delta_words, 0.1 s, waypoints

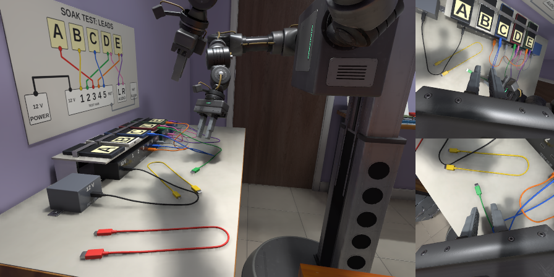R -10 217 769, -26 87 -41, -82 3 58, 25. L -82 17 661, -34 87 35, 16 -31 94, 17. Base. Camera 321, 0 29 96, 100 -2 0

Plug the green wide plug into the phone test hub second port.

R left 7 down 38 near 37 ccw 6 tipleft 2 L left 1 down 1 tipnear 1
